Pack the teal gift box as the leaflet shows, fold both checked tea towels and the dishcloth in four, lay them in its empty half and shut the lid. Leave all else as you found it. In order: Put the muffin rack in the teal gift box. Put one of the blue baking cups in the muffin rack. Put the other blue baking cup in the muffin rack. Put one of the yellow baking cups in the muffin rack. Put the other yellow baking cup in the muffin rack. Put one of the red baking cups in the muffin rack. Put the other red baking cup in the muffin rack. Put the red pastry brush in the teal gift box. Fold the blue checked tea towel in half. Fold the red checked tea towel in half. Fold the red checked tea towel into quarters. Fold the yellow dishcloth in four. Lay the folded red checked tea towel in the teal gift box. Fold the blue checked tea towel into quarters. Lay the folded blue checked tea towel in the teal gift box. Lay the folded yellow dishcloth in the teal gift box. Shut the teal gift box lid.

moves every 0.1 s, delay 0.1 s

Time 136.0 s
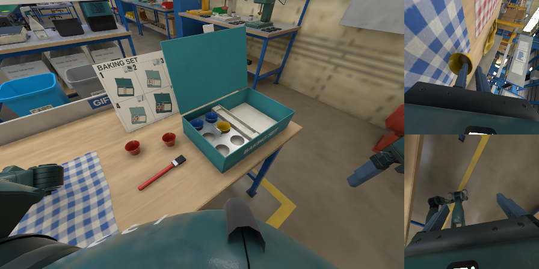C546 R594582284500600500598500482110e634547224 L346616298408539507461408503019e367541251 E512546

L494502501
hold
L500501500
hold
hold
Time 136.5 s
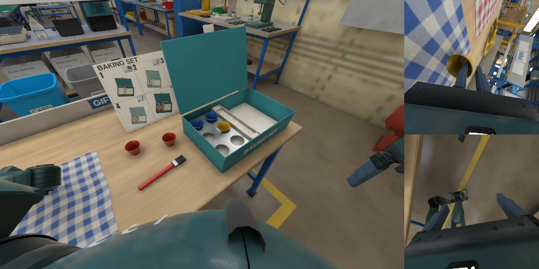C546 R594582284500600500598500482110e634547224 L345617298408539507461408503019e367541251 E512546

L500500500500500500494
hold
L500500500500500500495
hold
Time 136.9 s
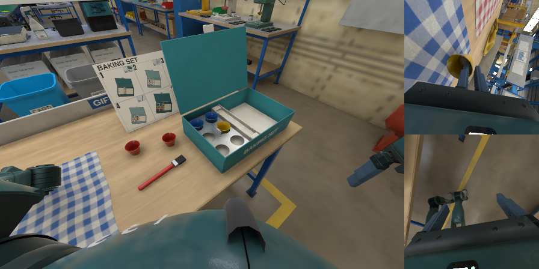C546 R594582284500600500598500482110e634547224 L345617298408539507461408503009e367541251 E512546

L500500500500500500497
hold
L500500500500500500497
hold
